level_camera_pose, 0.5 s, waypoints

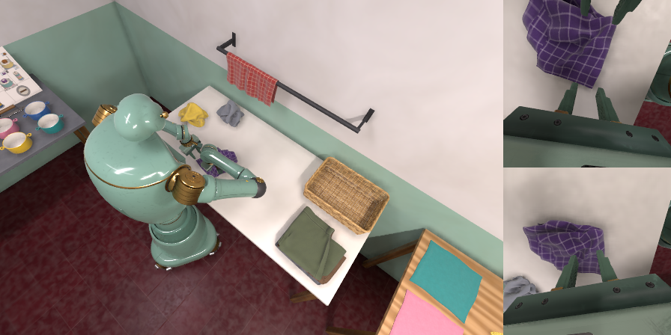R -150 1196 716, -2 97 25, -63 18 -75, 35. L -248 1196 791, 23 97 2, -64 17 -75, 35. Base. Camera 1288, 5 86 51, 100 -6 0
R463799429498597525437518425035 L438799448523597502436517425035 B500500500

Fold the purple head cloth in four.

R465798430498597523442517420035 L436798450521598502431516429035
